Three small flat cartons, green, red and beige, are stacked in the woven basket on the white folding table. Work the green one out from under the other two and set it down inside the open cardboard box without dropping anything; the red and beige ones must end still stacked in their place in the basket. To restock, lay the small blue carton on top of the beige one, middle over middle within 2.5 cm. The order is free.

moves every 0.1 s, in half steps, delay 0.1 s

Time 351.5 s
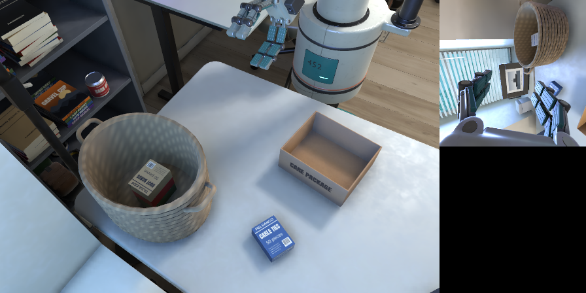C554 R503619396443541429553585506094e595529520

R441518520462540428500
R439518514462542428500
R438518509463544430500
R438520502465548431500
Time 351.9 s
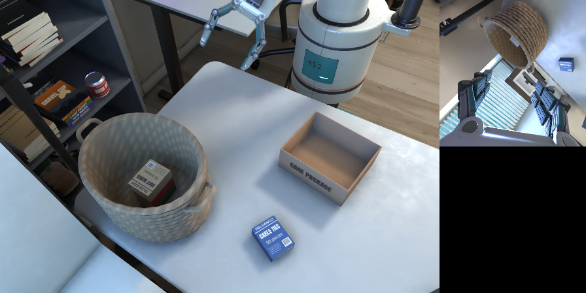C554 R490624400448551432585539464094e592528514

R439520496468550431500
R441518489468552431500
R442518483468554433500
R445518478470556434500
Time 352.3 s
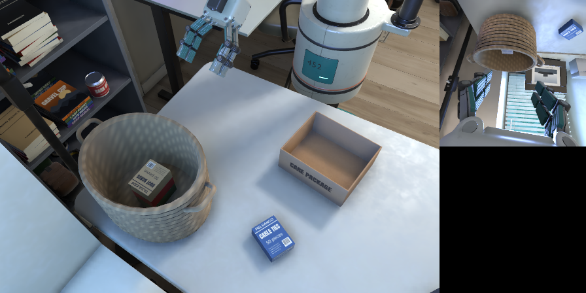C554 R476628398452560436569481430094e582528504

R449516473470556434500
R451516470471560437500
R451516465472562438500
R456516461472564438500
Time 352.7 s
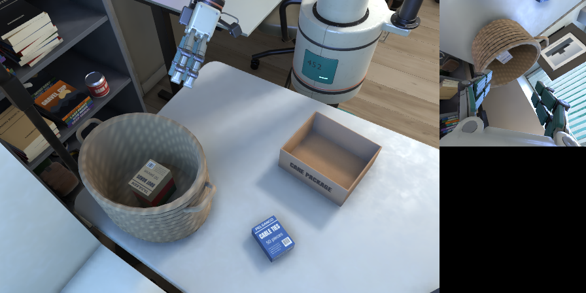C554 R464633391457569442514442420094e570530495

R457514459474566439500
R460514459476568443500
R461514457478568444500
R462518455477570446500
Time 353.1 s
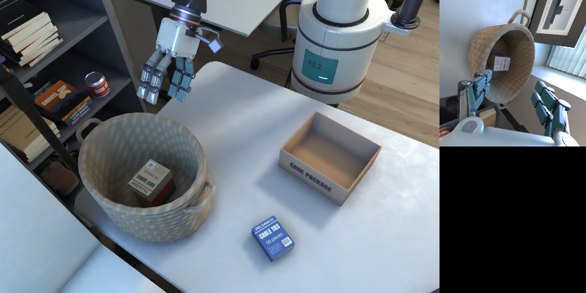C554 R453638380464578449441439448094e556536482

R459522456479572447500
R459526456482574449500
R461532457484576450500
R462544455483578452500
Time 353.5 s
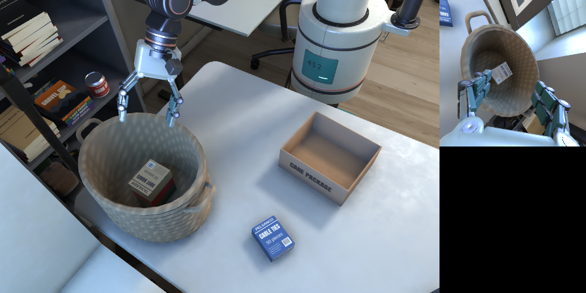C554 R445643371469584456408462493094e548543474

R461556457485576456500
R465572465488568462500
R473586472492556471500
R486592484494534482500
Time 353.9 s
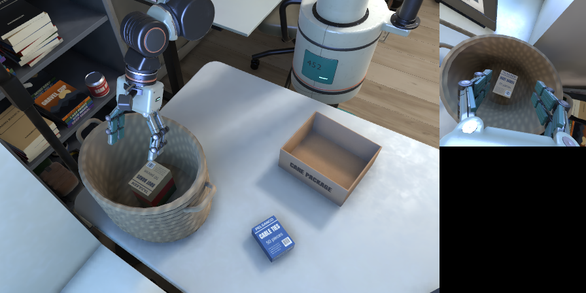C554 R436661361475590463414497551094e533559459

R496590495497514493500
R502570501
R503548502500500500500
R503524502
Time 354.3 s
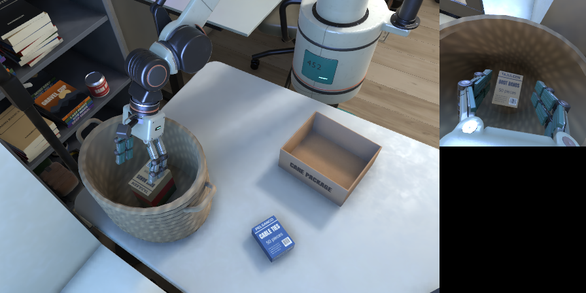C554 R435676360475590463417500556094e529565455

hold
hold
hold
hold
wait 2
